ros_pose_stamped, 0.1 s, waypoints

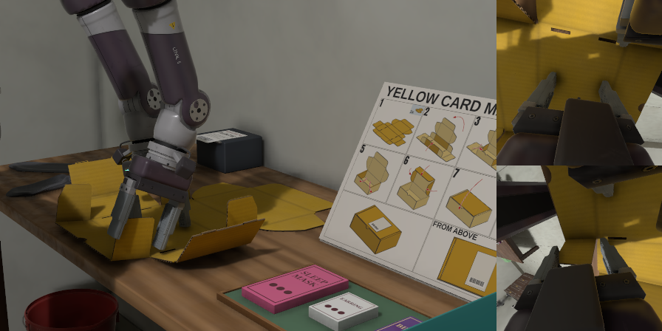R 361 -76 45, -43 0 -90, 90 1 -43, 77. L 452 15 18, 0 -25 -97, -100 0 0, 84. Base. Camera -161 -1139 475, 55 79 -26, 82 -57 -1
right_pose: {position: {x: 0.3609, y: -0.0763, z: 0.0450}, orientation: {x: -0.685, y: -0.695, z: 0.155, w: 0.155}}
right_gripper: {position: 0.0773}
left_pose: {position: {x: 0.4520, y: 0.0154, z: 0.0178}, orientation: {x: 0.702, y: -0.701, z: 0.090, w: 0.090}}
left_gripper: {position: 0.0842}
base: {forward: 0.0000, left: 0.0000, turn_left: 0.000}

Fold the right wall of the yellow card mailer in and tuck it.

right_pose: {position: {x: 0.3871, y: -0.0713, z: 0.0632}, orientation: {x: -0.696, y: -0.706, z: 0.096, w: 0.093}}
right_gripper: {position: 0.0768}
left_pose: {position: {x: 0.4517, y: 0.0153, z: 0.0099}, orientation: {x: 0.700, y: -0.702, z: 0.093, w: 0.089}}
base: {forward: -0.0001, left: -0.0007, turn_left: 0.000}
